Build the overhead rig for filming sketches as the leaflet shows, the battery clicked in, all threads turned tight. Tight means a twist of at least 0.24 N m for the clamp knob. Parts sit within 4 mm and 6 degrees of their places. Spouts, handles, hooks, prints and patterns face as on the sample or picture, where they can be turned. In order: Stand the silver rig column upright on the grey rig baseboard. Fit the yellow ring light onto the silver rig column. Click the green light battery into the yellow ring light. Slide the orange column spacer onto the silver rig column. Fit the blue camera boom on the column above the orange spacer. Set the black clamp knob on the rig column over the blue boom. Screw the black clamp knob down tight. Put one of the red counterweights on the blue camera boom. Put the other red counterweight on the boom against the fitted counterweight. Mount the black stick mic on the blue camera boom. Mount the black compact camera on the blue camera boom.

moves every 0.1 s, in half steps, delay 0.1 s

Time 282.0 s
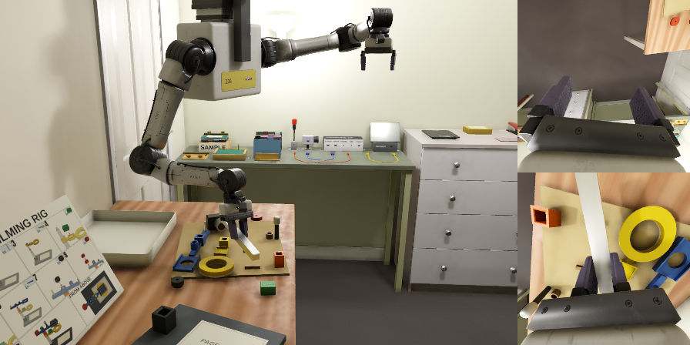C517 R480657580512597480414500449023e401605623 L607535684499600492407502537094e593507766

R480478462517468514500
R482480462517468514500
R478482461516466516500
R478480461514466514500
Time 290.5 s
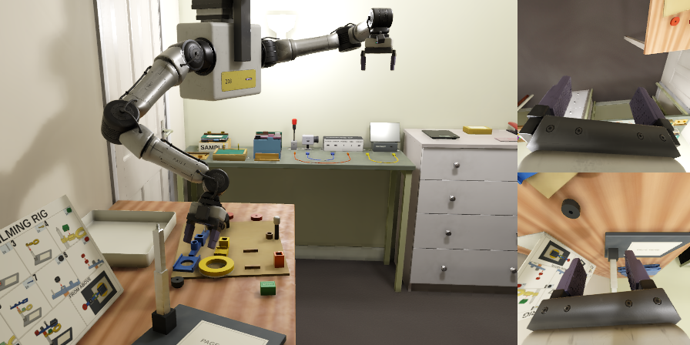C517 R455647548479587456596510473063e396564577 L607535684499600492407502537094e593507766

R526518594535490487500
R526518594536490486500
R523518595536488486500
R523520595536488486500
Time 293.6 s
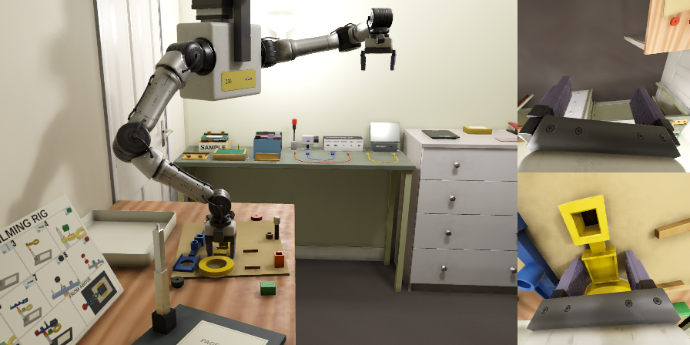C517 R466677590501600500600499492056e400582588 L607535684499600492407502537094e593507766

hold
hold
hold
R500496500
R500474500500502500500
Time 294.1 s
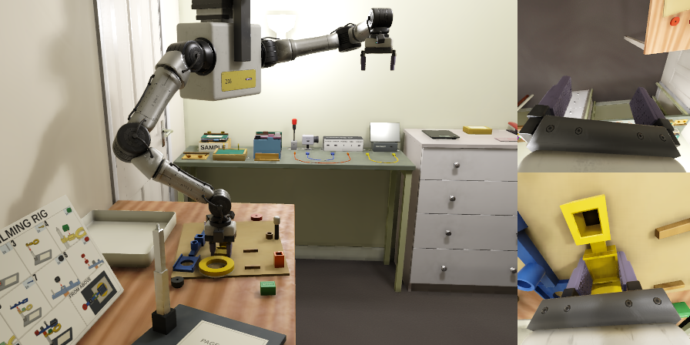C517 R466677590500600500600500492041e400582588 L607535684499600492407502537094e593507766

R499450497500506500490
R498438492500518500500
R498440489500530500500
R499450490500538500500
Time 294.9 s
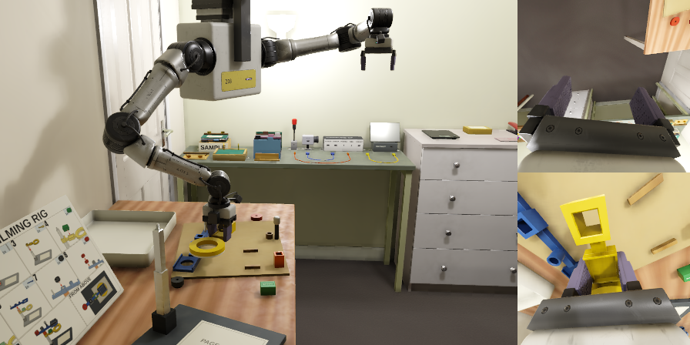C517 R465660587501600500590499456040e393573584 L607535684499600492407502537094e593507766

R498476489500538500500
R499476490502538501500
R499476490499540502500
R499478487499540502500
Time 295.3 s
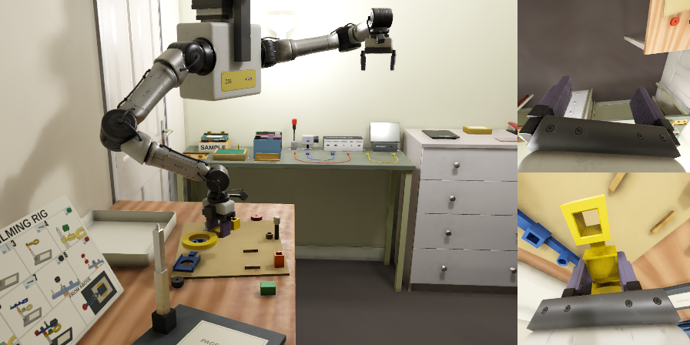C517 R465655585500600500574500433040e392571583 L607535684499600492407502537094e593507766

R499478487500538500500
R499478487500538500500
R498478489500540500500
R497478486500540500500
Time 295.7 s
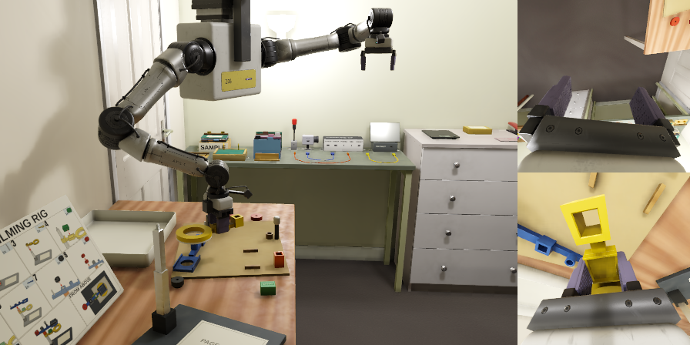C517 R465650583500600500552500415040e390570583 L607535684499600492407502537094e593507766

R497478486500540500500
R497478486500538500500
R499478487500538500500
R498478484499540502500
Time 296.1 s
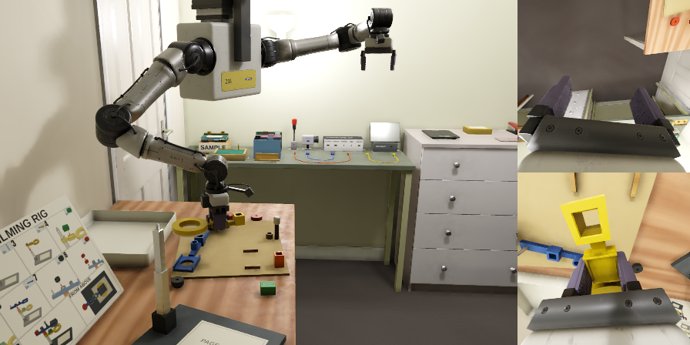C517 R464646580500600500529500404040e389568583 L607535684499600492407502537094e593507766

R498478484501540503500
R497480486500540500500
R497480486500540500500
R497480486500540500500
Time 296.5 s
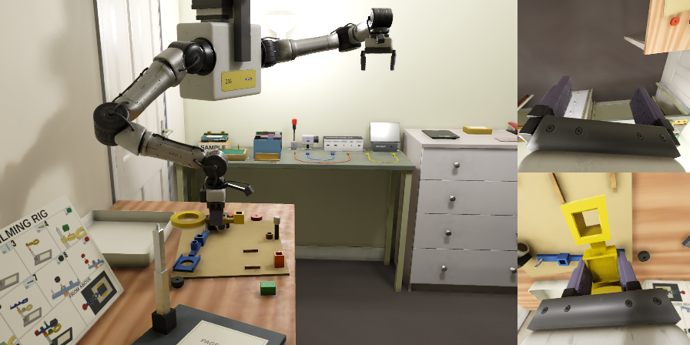C517 R464641577500600500497500400040e387566583 L607535684499600492407502537094e593507766

R500478483500538500500
R498478484500538500500
R498480484500540500500
R497482486500540500500
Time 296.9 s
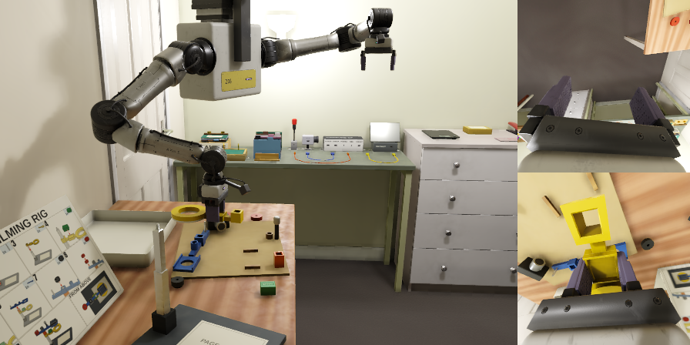C517 R464637574500600500469500405040e386565583 L607535684499600492407502537094e593507766

R497480483500540500500
R497480483500540500500
R498480482502538501500
R497482483502538501500
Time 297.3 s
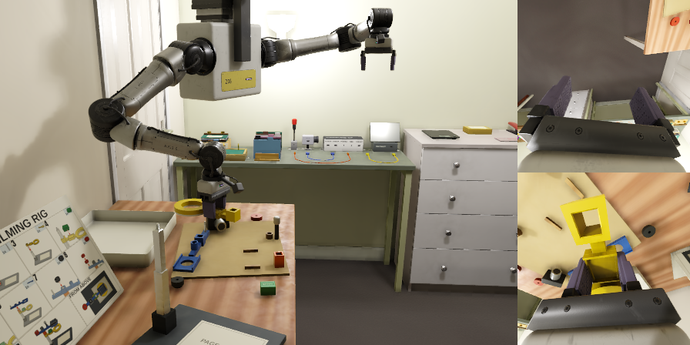C517 R463633570500600500443500418040e385564583 L607535684499600492407502537094e593507766

R498480482499540502500
R497480483499540502500
R500480483500540500500
R497482483500540500500
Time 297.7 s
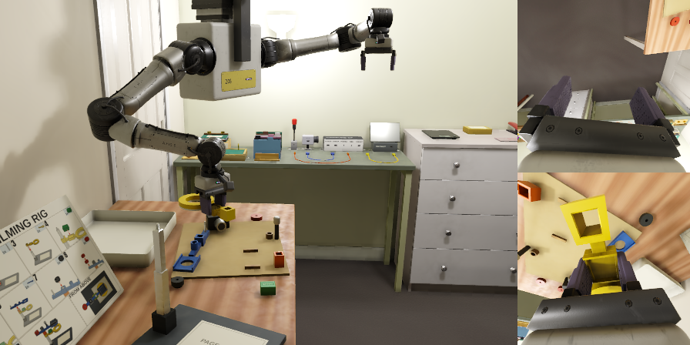C517 R463629567499600500422500437040e385563582 L607535684499600492407502537094e593507766

R497482483500538500500
R497482483500538500500
R498480482500540500500
R500482483500540500500
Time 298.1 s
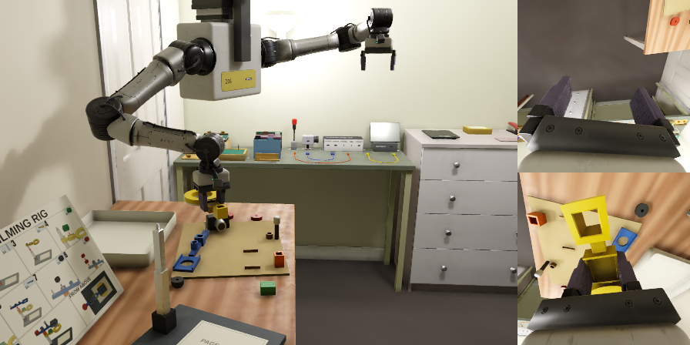C517 R462625563500600500408500461040e384563583 L607535684499600492407502537094e593507766

R500482483500540500500
R498482482500538500500
R496482481500538500500
R498482482500540500500
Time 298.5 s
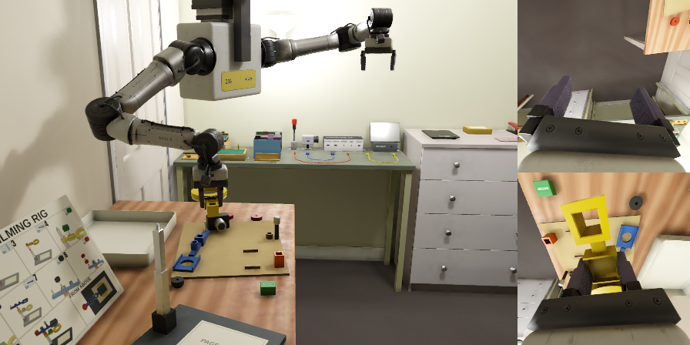C517 R462621560500600500401500489040e384563583 L607535684499600492407502537094e593507766

R498482482500540500500
R498482482500540500500
R496482481500540500500
R498482482500540500500
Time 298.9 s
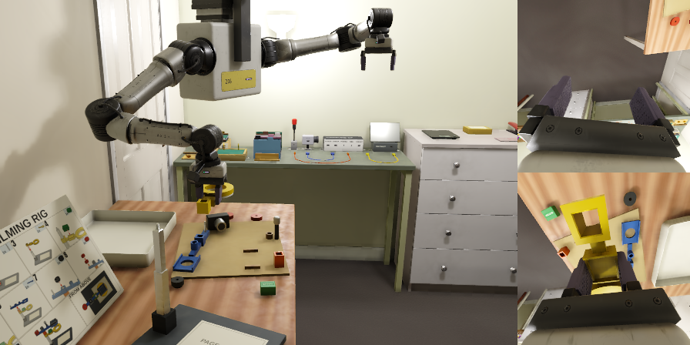C517 R461618556500600500402500518040e385564583 L607535684499600492407502537094e593507766

R498484482500538500500
R498484482500538500500
R496484481500540500500
R497484479500540500500
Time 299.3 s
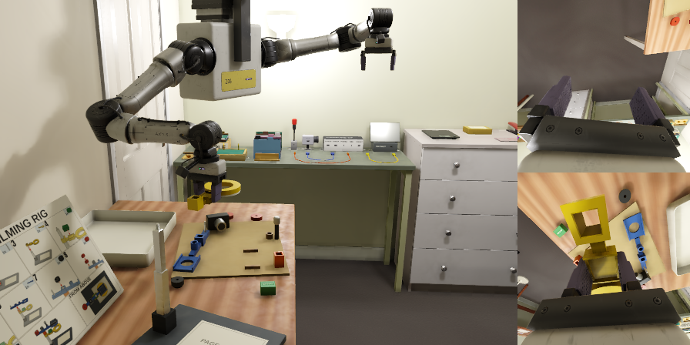C517 R461614552500600500411500545040e385565584 L607535684499600492407502537094e593507766

R499484480500538500500
R499484480500538500500
R497484479500540500500
R496484481500540500500
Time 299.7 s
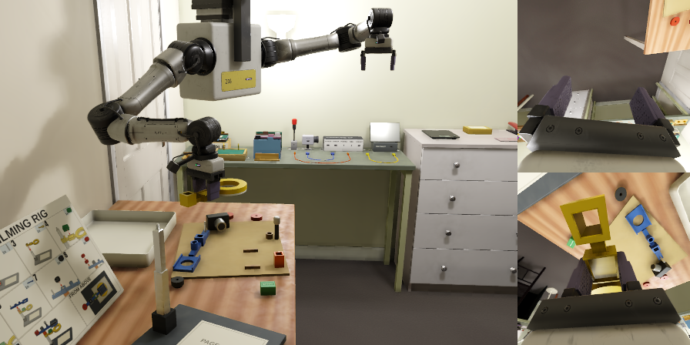C517 R460611548500600500427500568040e387567584 L607535684499600492407502537094e593507766

R498484482500536500500
R498490489500524500500
hold
hold
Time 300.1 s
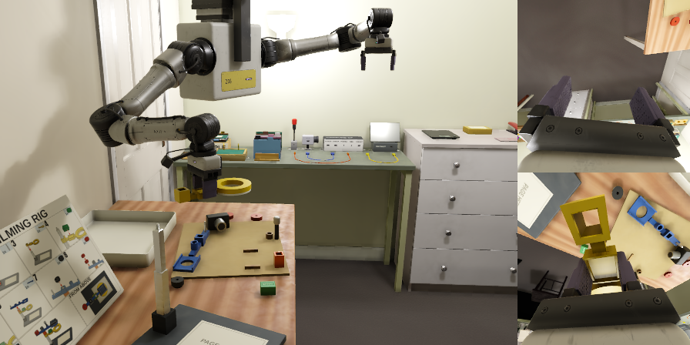C517 R460609545500600500443500582040e388568584 L607535684499600492407502537094e593507766

hold
R499494490500516500500
R498488482500532500500
R498484477500538500500e508502496
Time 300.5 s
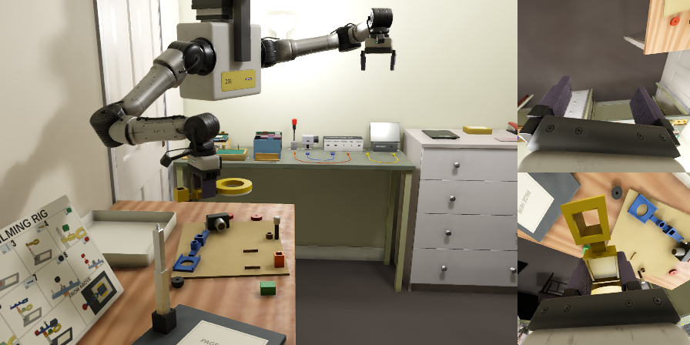C517 R460608543500600500453500588040e389569584 L607535684499600492407502537094e593507766

R497486479500538500500e508502496
R497486479500540500500e509504497
R497486479500540500500
R497486479500540500500
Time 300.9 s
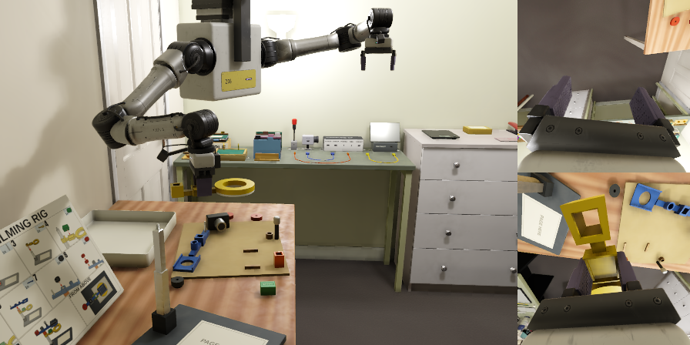C517 R459605539500600500476500597040e390569583 L607535684499600492407502537094e593507766

R496486478500540500500
R497488476498540499500
R497488476498538499500
R498488474500538500500
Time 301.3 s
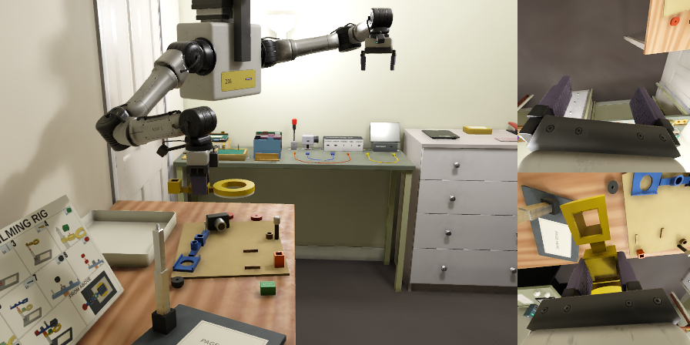C517 R458602534501600500508500600040e394571582 L607535684499600492407502537094e593507766

R497486472500540500500
R496486466500538500500
R494488462500536500500
R494490459500528500500
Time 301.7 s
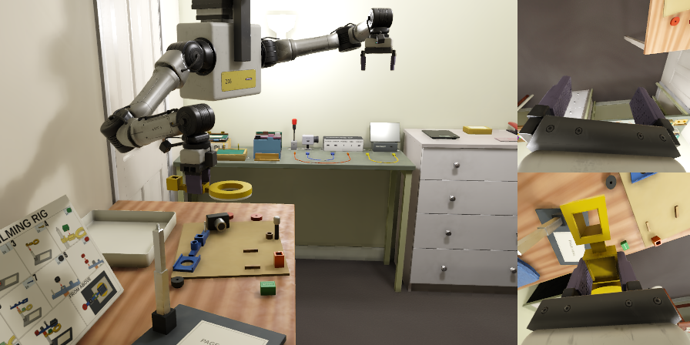C517 R458600528500600500532500595040e397572581 L607535684499600492407502537094e593507766

R494494462499520502500
R496500471499512502500
R498502477
R499502487
